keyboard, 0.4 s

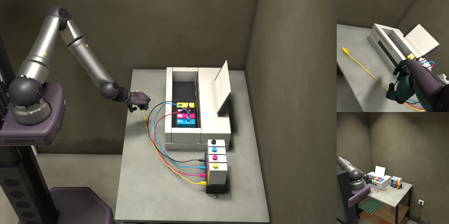R -131 1331 1272, 8 99 6, 90 -10 43, 14, tips 17 27 106, 17 68 108, 6 43 74, -10 40 66, -22 39 60. Base. Camera 1448, 0 73 69, 100 0 0

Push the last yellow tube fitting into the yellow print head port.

> a12 f42 w89 i7 e9 j5
